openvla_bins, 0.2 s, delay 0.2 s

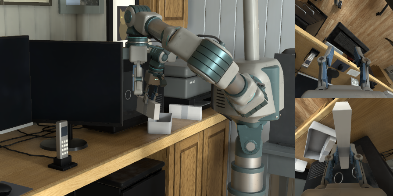R 8 9 2113, -20 91 35, -88 -2 -47, 25. L -31 -29 1431, -2 98 19, 10 19 -98, 50. Base. Camera 1405, 1 -98 -19

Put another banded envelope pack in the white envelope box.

141 125 144 126 155 138 0 128 128 128 128 128 128 134 128 128 128
